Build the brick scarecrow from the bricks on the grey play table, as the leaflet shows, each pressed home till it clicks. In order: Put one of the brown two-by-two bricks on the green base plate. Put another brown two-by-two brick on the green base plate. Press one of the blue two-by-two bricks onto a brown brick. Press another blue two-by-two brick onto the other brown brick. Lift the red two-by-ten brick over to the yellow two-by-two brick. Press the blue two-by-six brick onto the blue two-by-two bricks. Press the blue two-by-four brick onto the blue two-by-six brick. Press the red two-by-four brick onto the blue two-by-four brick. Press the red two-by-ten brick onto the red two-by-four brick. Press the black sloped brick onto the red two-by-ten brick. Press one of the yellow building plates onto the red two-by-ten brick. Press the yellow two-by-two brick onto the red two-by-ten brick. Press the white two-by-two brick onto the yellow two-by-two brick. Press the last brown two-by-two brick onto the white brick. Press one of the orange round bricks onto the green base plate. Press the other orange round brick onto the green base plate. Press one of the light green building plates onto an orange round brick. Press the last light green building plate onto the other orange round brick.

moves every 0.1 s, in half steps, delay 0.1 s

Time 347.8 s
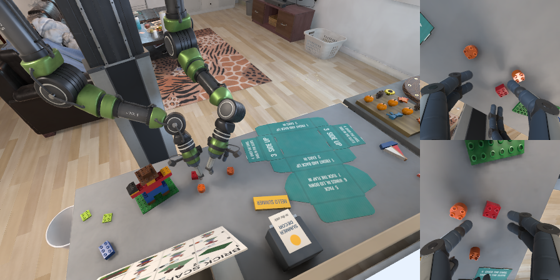C547 R474669368505599511450493587061t500460646i512538646m488538646e384573382 L496662371491600504445499416060t500539646i512462647m488462647e464573449

R516510422489506492500 L567554525502490500500
R502516449491504495500 L543540517502492500500
R498514474 L522526509
hold
L502504502
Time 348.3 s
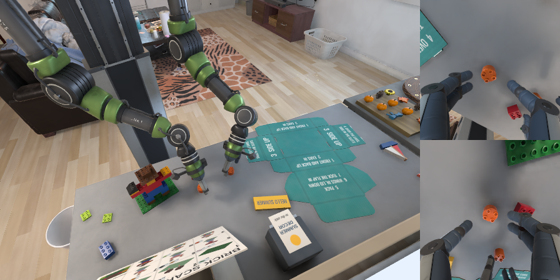C547 R478672355509599505454500589061t500460646i512538646m488538646e391572380 L508672375490599505451500413060t500539646i512462647m488462647e470573441

hold
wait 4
L496498501
R496500501
hold
L498498500
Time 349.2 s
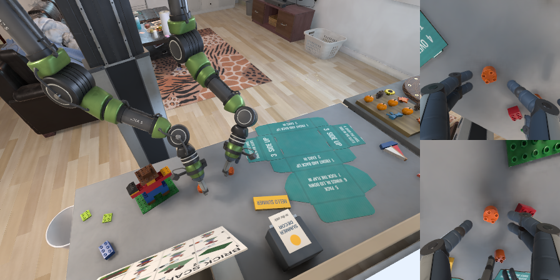C547 R477672355509599505454500589061t500460646i512538646m488538646e391572380 L508672375490599505451500413060t500539646i512462647m488462647e470573441

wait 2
R498504500t500508500i500492501m500492501
R498512500t500512500i500488501m500488501
R500524502t500512500i500488500
R500532502t500512500i500487500m500488500
R500532502t500503499i500498499m500498499
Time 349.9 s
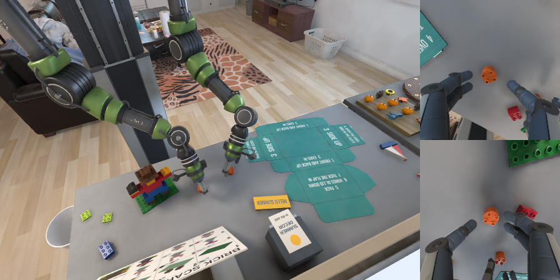C547 R477674355509599505454500589042t500470646i512529647m488529647e392572380 L508672375490599505451500413060t500539646i512462647m488462647e470573441

R500524502t500508497i500493498m500493498
R498514500t500504500i500496500m500496500
hold
Rt500497502i500502501m500497501
Rt500504499i500496499m500496499
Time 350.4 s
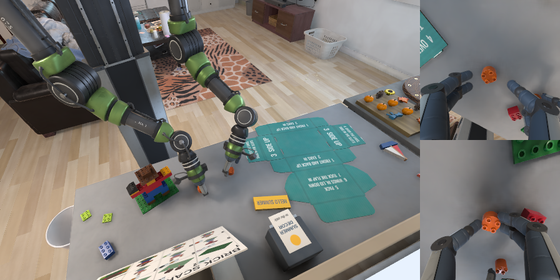C547 R478679355509599505454500589027t500478645i512522647m488522647e396571379 L508672375490599505451500413060t500539646i512462647m488462647e470573441

Rt500514494i500489496m500490496
Rt500516494i500487496m500489496
Rt500511496i500492497m500492497
Rt500511496i500490497m500490497
R498488500
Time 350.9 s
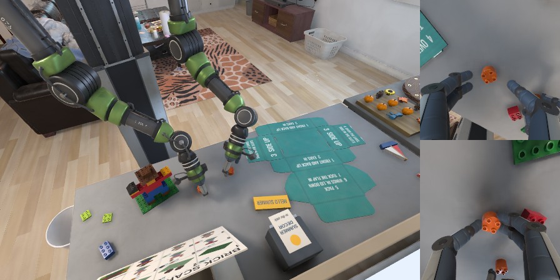C547 R478679355509599505454500589023t500480644i512520646m488520646e396571379 L508672375490599505451500413060t500539646i512462647m488462647e470573441

R496476503
R491456510500504498500
R483442519502506498500
R463436534502512498500
R447438549503518495500t500513495i500488496m500489496
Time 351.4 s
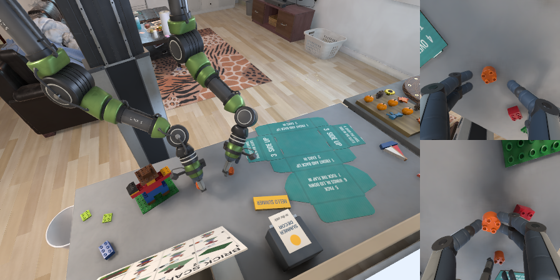C547 R475670357510599505457500590023t500480644i512520646m488520646e387573381 L508672375490599505451500413060t500539646i512462647m488462647e470573441

R432442556503520495500t500515494i500487495m500487495
R426442557506522497500t500517494i500485495m500485495
R423440551506520497500
R423440547506520499500
R422440543506518499500
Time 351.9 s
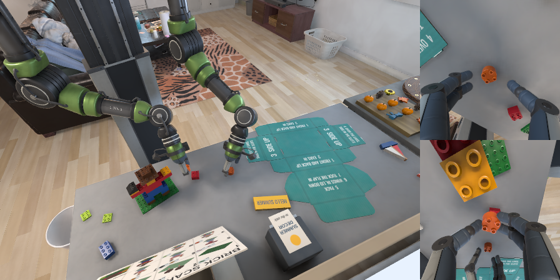C547 R462659367513599506470499595022t500480644i512520646m488519646e370573383 L508672375490599505451500413060t500539646i512462647m488462647e470573441

R419440540506518499500
R415444536506516499500
R410454533504514499500
R405476526502512502500
R401500516501512506500
